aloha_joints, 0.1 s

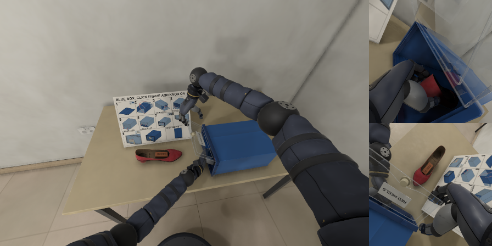R joints 83 8 -83 50 91 -84 -60, 626 -47 220, 8 -41 -91, -17 89 -42, 60, tips 15 10 124, 21 85 126, 4 84 125, -13 85 122, -27 87 109. L joints 14 -4 -43 65 -48 5 137, 519 -190 62, 12 -97 -19, -99 -12 0, 36, tips 15 -19 124, 20 -71 125, 4 -70 124, -13 -69 121, -27 -67 109. Torso joints 741. Base. Head 0 45. Camera 132 0 695, 71 0 -71, 0 -100 0
[0.251, -0.075, -0.752, 1.131, -0.836, 0.086, 2.396, 0.38, 0.015, -0.019, 0.124, 0.020, -0.071, 0.125, 0.004, -0.070, 0.124, -0.013, -0.069, 0.121, -0.027, -0.067, 0.109, 1.448, 0.131, -1.449, 0.866, 1.593, -1.460, -1.047, 0.62, 0.015, 0.010, 0.124, 0.021, 0.085, 0.126, 0.004, 0.084, 0.125, -0.013, 0.085, 0.122, -0.027, 0.087, 0.109, 0.741, 0.000, 0.000, 0.000, -0.001, 0.786]

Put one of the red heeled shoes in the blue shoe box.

[0.249, -0.074, -0.753, 1.133, -0.836, 0.085, 2.396, 0.22, 0.016, -0.044, 0.118, 0.020, -0.056, 0.122, 0.005, -0.064, 0.123, -0.013, -0.066, 0.121, -0.027, -0.067, 0.109, 1.448, 0.131, -1.449, 0.866, 1.593, -1.460, -1.047, 0.62, 0.015, 0.010, 0.124, 0.021, 0.084, 0.126, 0.004, 0.084, 0.125, -0.013, 0.086, 0.122, -0.027, 0.087, 0.109, 0.741, 0.000, 0.000, 0.000, -0.001, 0.786]
